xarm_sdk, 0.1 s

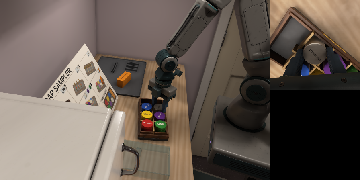R 405 71 911, 0 0 -100, -90 44 0, 43. Camera 286 813 1521, 24 -78 -58, -94 -34 7
arm.set_servo_cartesian([404.6, 70.7, 911.4, 180.0, -0.1, -116.1])
arm.set_gripper_position(335)

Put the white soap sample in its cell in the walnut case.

arm.set_servo_cartesian([404.6, 70.8, 911.2, 179.9, -0.1, -116.1])
arm.set_gripper_position(443)
